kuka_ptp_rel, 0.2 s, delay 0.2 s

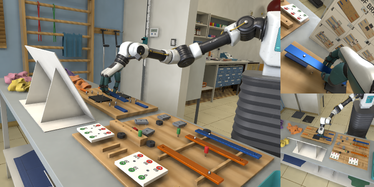R joints 28 55 62 50 -61 -3, 483 -671 83, 0 1 -100, 94 -35 0, 19, tips 15 29 124, 24 63 125, 6 63 125, -10 42 56, -22 42 51. Torso joints 332. Base. Camera 1225 -93 315, -85 -48 -24, -50 86 7

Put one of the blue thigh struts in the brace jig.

PTP_REL {A1 -0.38, A2 0.13, A3 0.22, A4 0.11, A5 0.33, A6 0.07}
GRIP(4.3)
